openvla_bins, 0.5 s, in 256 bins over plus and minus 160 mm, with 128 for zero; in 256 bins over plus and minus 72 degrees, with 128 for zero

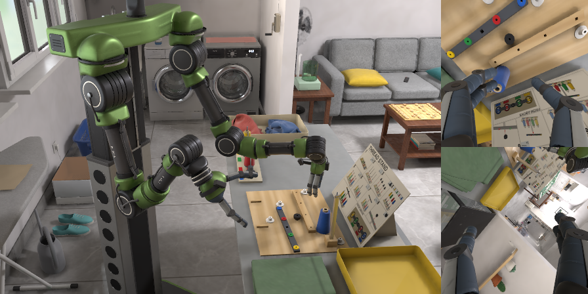R 78 151 1262, 84 34 41, 19 -91 37, 126, tips 0 -75 146, 12 74 147, -12 74 147. L 398 174 1792, 0 89 45, 48 -40 78, 57, tips 0 38 146, 12 -37 146, -12 -36 146. Base. Camera 1932, 0 -89 -45

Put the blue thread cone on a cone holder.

128 128 128 128 128 128 255 128 128 128 128 128 128 128 128 128 149 162 104 128 133 131 116 128 128 128 128 128 128 128 128 128 128 128 128
